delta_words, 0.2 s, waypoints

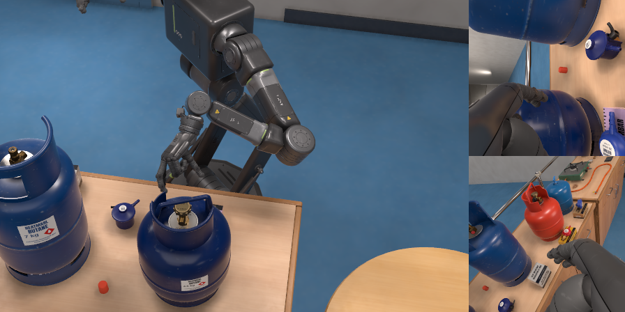R -342 1117 1506, 23 60 -76, -97 18 -14, 96, tips 15 -12 123, 21 106 124, 4 106 125, -13 107 122, -28 104 102. L -106 1432 1123, 28 79 -55, 85 7 52, 96, tips 15 12 123, 24 -105 124, 6 -106 125, -10 -40 66, -21 -39 60. Camera 1621, 2 76 65, 100 -3 0

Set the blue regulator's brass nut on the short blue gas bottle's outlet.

R right 1 tipaway 0 L down 26 away 10 cw 4 tipright 4t500500500i499500500r500500500l500500501
